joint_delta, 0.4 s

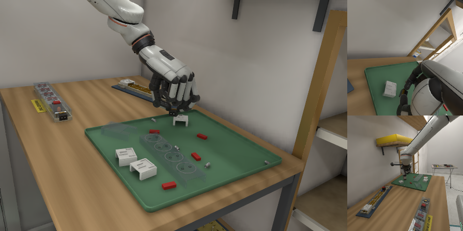R joints 1 14 114 -68 45 82, 637 -115 53, 3 -6 -100, 60 -80 7, 6, tips 25 47 155, 25 85 157, 9 64 88, -14 60 80, -31 59 73. Torso joints 404. Camera 207 -762 365, 51 77 -38, 85 -53 8

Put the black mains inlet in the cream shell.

R512508493646249272494t502515493i503486493m500500500r499500500l501500500
